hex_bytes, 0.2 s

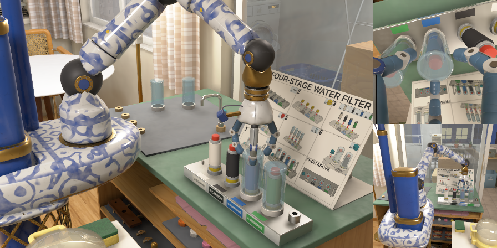R 164 497 1000, 0 100 0, 16 0 99, 59, tips 0 -38 147, 33 19 147, -32 19 147. Base. Camera 659, 0 38 92, 100 1 0

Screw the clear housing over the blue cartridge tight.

8057FC7FB7F38077F794C800800800800800800800800800800800800
